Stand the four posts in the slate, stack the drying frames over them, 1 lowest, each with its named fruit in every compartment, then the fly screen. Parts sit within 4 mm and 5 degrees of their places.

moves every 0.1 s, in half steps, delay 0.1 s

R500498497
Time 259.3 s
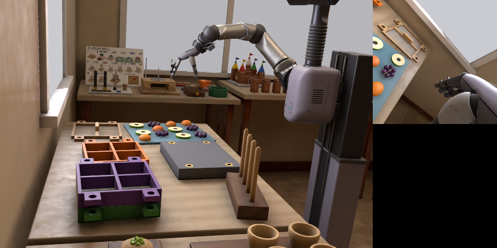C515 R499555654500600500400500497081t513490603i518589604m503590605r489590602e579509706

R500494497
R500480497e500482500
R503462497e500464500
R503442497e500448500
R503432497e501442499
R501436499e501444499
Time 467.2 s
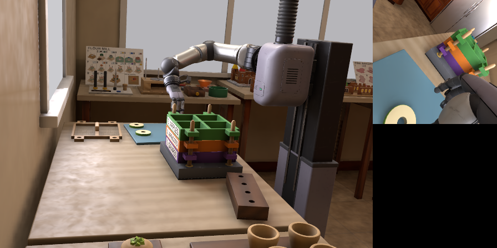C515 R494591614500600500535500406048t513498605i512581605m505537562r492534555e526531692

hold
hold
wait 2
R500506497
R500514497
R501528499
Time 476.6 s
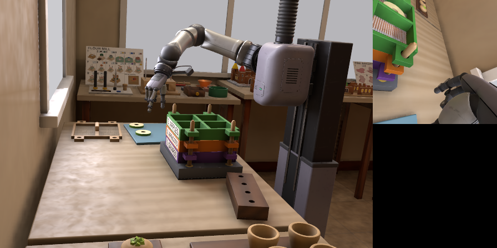C515 R473579581501600500452500412048t512498605i512580605m505537562r492534555e509516668

R448574594e519550553
R451568586e517542542
R462556571e516536535
R473540550500500500500e509522519
R486522526e507516513
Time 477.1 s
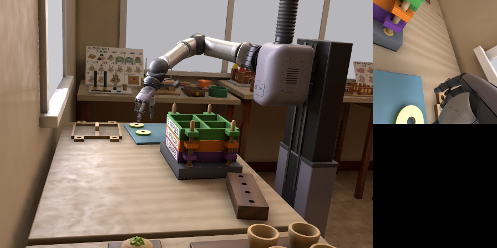C515 R465591596500600500453500412048t512498605i512580605m505537562r492534555e513525676

Re504506507
hold
hold
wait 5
R502498496
hold
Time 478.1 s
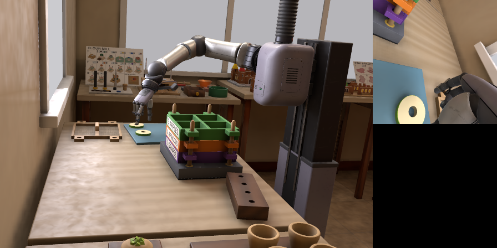C515 R464592597500600500453500412048t512498605i512580605m505537562r492534555e513526677

hold
R501498499
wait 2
R501504499
R501514499
R501528499
R501540499
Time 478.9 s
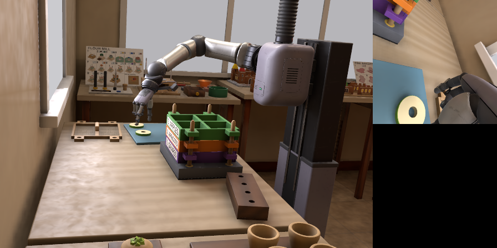C515 R464593597500600500453500412048t512498605i512580605m505537562r492534555e512526677

R501544499
R501542499t500503500i500496500
R501532499t500504500
R501522499t500504500i500496500
Rt500504500i500496500
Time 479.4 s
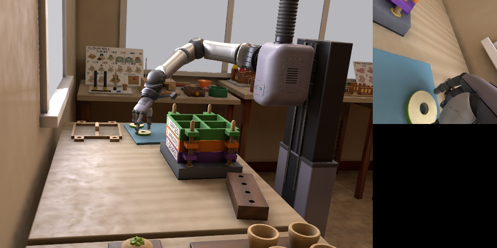C515 R464601597500600500453500412043t513501605i512576605m505537562r492534555e511529675

Rt500504500i500496500
Ri500496500
Rt500503500i500496500
Rt500503500i500496500
Rt501500500i500499500
Rt501504500i501496500m500500498r500500499
Rt500504500m500500497r500500497
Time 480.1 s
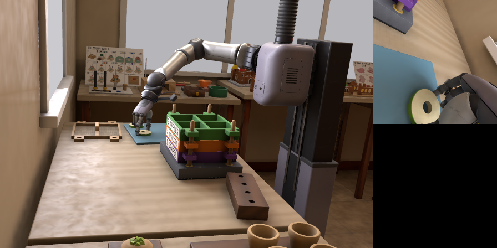C515 R464602597500600500453500412037t513505605i512571605m505537562r492534555e511529675

R501494499t499505500i500495500
R501488499i500495500m500500497
R506474495t500505500r500500498
R515458489m500500498r500501498
R528438477m500500498e507476507
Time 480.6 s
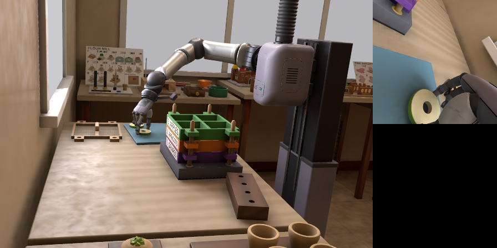C515 R464600597500600500453500412035t512506605i512570605m505537558r492534552e512527675

R545424461
R562412446
R576408435
R583406431
R585406430500502500500e498450477
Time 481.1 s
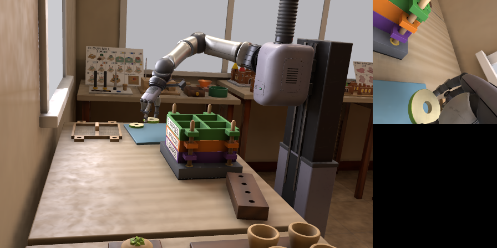C515 R475584588500600500453500412035t512506605i512570605m505537556r492535550e512519674

R585406430e497450470
R584406428e496448463
R585412427e495444453
R588422424e495442445
R595440420500502500500e493446433
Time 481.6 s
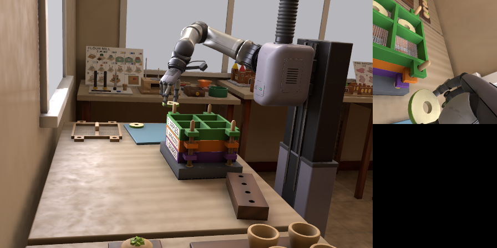C515 R494564572500600500452500412035t512506605i512570605m505537556r492535550e511508666

R600460416
R604484412
R604504412
R594526422e489482396
R576544435
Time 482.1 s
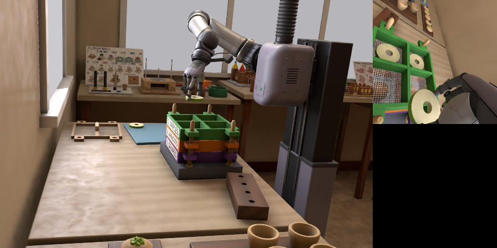C515 R512560557500600500451500413035t512506605i512570605m505537556r492535550e510499647

R554548455
R532544473
R516528488
hold
R503506500
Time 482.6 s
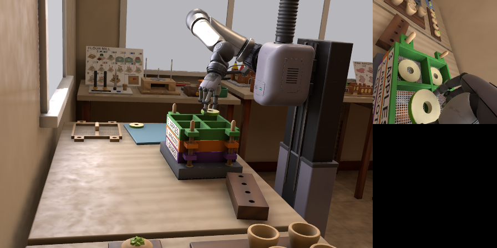C515 R521568549500600500451500413035t512506605i512570605m505537556r492535550e508500637

R500502500500502500500
hold
hold
R501498499
R501500499
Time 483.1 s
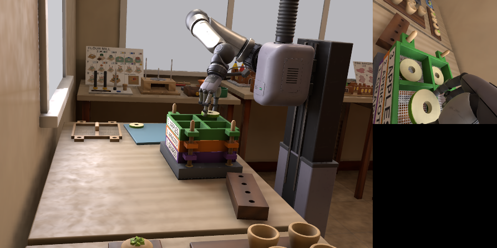C515 R521569549500600500450500413035t512506605i512570605m505537556r492535550e508501637

R501504499
R501512499
R501524499
R501536499
R501540499
R501540499
